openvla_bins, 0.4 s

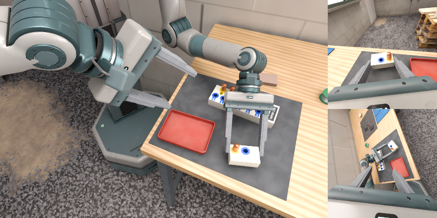R 26 -45 451, 64 18 74, -58 74 33, 77. L 231 119 629, -8 100 -1, -99 -8 15, 80. Camera 1451, -7 -59 -80

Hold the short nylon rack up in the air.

128 128 128 128 128 128 153 114 94 102 125 170 114 139
